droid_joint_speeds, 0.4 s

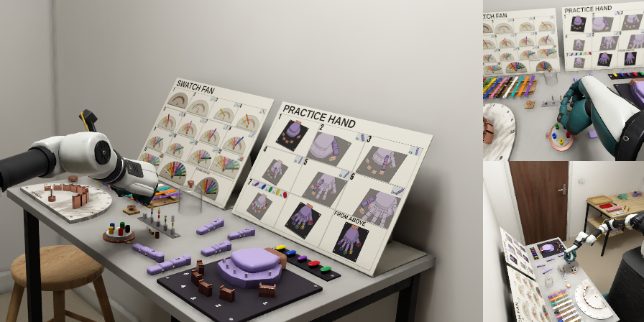R joints -14 57 121 42 -36 64, 463 -317 93, 28 59 -76, 94 -34 8, 0, tips 17 39 106, 19 50 107, 6 44 68, -10 41 60, -21 40 54. Torso joints 320. Base. Camera -200 -1371 509, 65 71 -26, 75 -66 5

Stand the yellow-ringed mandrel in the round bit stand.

[0.72, -0.43, -0.28, 0.14, -0.97, -1.06, 1.00, 0.000, 0.000, 0.000, 0.000, 0.000, 0.000, 0.000, 0.000, 0.000, 0.000, 0.000, 0.000, 0.000, 0.000, 0.000, 0.000, 0.000, 0.000, 0.000]
